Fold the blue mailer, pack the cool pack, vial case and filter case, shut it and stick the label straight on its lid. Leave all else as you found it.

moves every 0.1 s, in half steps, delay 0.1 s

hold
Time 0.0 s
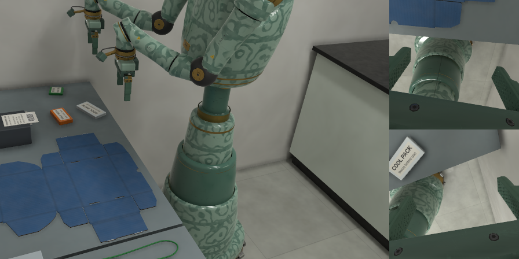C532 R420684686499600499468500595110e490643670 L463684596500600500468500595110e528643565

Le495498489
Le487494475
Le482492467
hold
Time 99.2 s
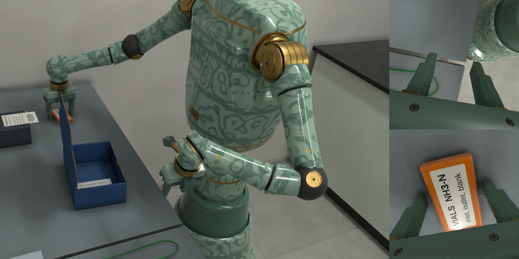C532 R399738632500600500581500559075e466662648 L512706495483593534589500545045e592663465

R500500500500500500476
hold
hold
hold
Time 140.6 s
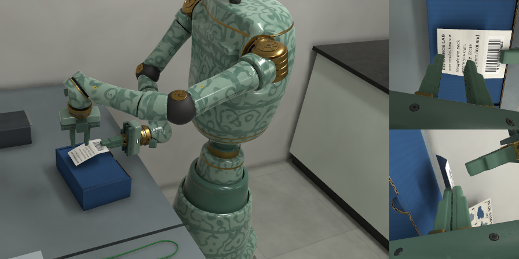C532 R453708547416500446500400500000e481686644 L438701537494598517594500535028e510644508

R503502501501500497500 L502500499500498500500
R503514501503500492500 L503510503500488500500
R503528501507500486500 L503520507500476500500
R502532504515500479500 L504526509500470500500
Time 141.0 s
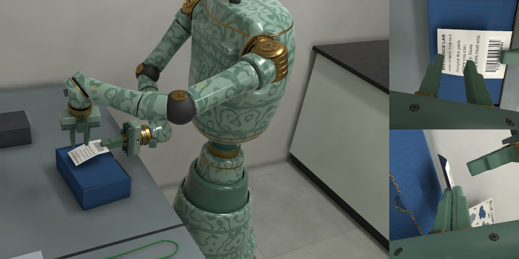C532 R453710547416504445497400498000e481687644 L438703538494598516592499540028e511645507

R503528503518500471500 L506528508500470500500
R503522503521500467500 L510538509500480500500
R503514503519500468500 L512548508
R503506501511500480500 L509550507
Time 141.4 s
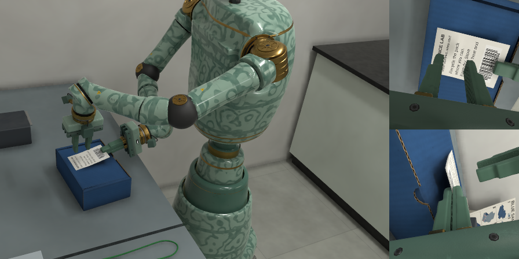C532 R454715548419528448477404485000e480686646 L439710539491598515583499555028e513649507

L506544504
L503532501
R500498500500500500500 L500524500
L500514500
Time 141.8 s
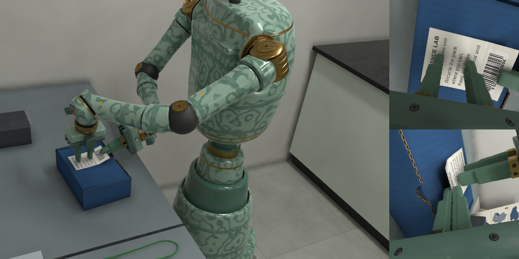C532 R454716548421534449471406481000e480686646 L440718540491598515583499555029e513653509

L502510499498500501500
hold
hold
R500490500500500500514
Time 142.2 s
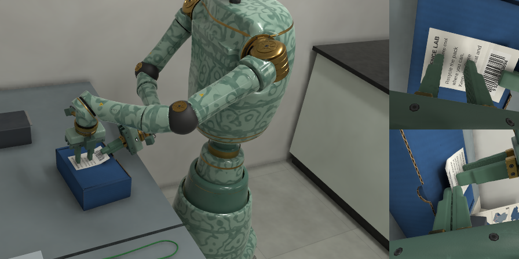C532 R454716548422535449471406481000e480686646 L440719540491598515583500555028e513653509

R505486502501500497518e494494502
R523478514501500497500e501502513
R546478533501500497504e510512528 L503506501
R532470556499500503500 L509496505
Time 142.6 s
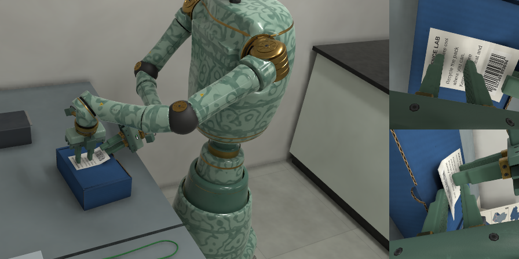C532 R457713550422537449469407480022e480687648 L440719540490598515583500555028e513653509

R504464572496500506504 L517484510
R477462585495500509500 L535484520
R459466593495500509504 L547494528
R447468596495500509500e464460600 L535514522
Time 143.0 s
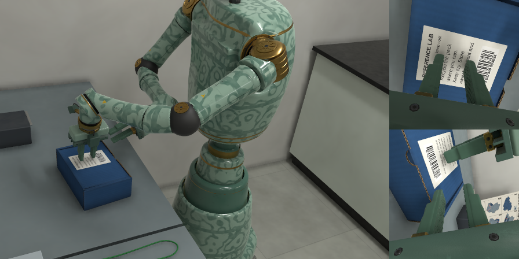C532 R456706565421532448473405482030e477685665 L445717543490598514583500555028e516653505

R448470589495502509500e467456592 L515524511
R466480558 L503518503
L503510501
hold
